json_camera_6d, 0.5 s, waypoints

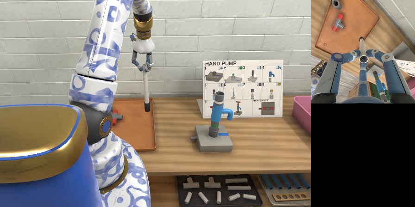R -50 -162 978, 0 76 65, 99 -9 11, 14, tips 0 -15 146, 13 9 147, -12 6 145. Base. Camera 1442, -1 -84 -54
{"arm": {"position": [-0.050, -0.162, 0.978], "rotation": [-0.142, -0.640, 0.755, 0.990, -0.089, 0.111], "gripper": 0.014, "thumb": [0.000, -0.015, 0.146], "index": [0.013, 0.009, 0.147], "middle": [-0.012, 0.006, 0.145]}, "base": [0.000, 0.000, 0.000]}

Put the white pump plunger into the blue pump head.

{"arm": {"position": [0.005, -0.235, 0.876], "rotation": [0.058, -0.683, 0.728, 0.996, -0.015, -0.094], "gripper": 0.025, "thumb": [0.000, 0.013, 0.128], "index": [-0.021, -0.015, 0.115], "middle": [0.020, -0.010, 0.119]}, "base": [0.000, 0.000, 0.000]}
